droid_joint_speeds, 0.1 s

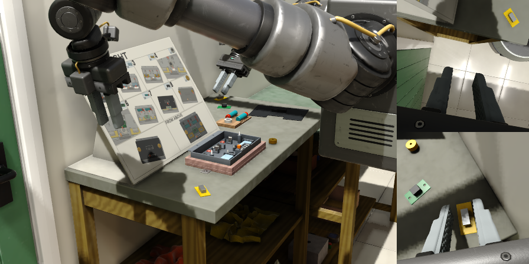R joints 87 29 -128 20 -37 79 -140, 699 -390 32, 13 70 -70, 98 -19 0, 27. L joints 133 52 -125 113 -67 31 -116, 474 329 186, 2 -26 -97, -100 -5 0, 27. Torso joints 683. Base. Camera -169 944 486, 55 -76 -35, -82 -58 -3

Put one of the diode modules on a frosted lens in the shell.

[-0.12, -0.03, -0.02, -0.11, 0.25, 0.05, 0.18, 0.75, 0.00, -0.01, 0.00, 0.00, 0.00, 0.00, 0.00, 0.75, 0.000, 0.000, 0.000, 0.00]
